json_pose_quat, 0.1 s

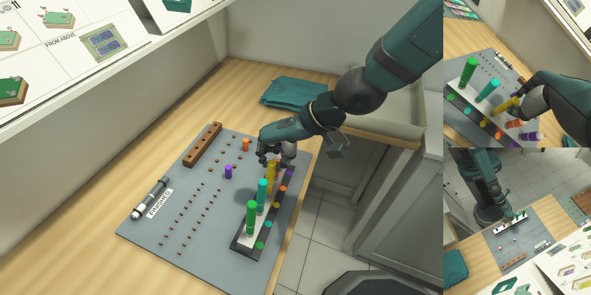R 541 59 958, 3 0 -100, 100 9 3, 6, tips 15 32 124, 16 62 125, 7 45 63. Camera 434 451 1383, 38 -62 -68, -87 -49 -4
{"arm": {"position": [0.541, 0.059, 0.958], "rotation": [0.008, 0.675, 0.738, 0.010], "gripper": 0.006, "thumb": [0.015, 0.032, 0.124], "index": [0.016, 0.062, 0.125], "middle": [0.007, 0.045, 0.063]}}

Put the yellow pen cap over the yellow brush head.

{"arm": {"gripper": 0.000, "thumb": [0.016, 0.038, 0.123], "index": [0.017, 0.056, 0.124]}}
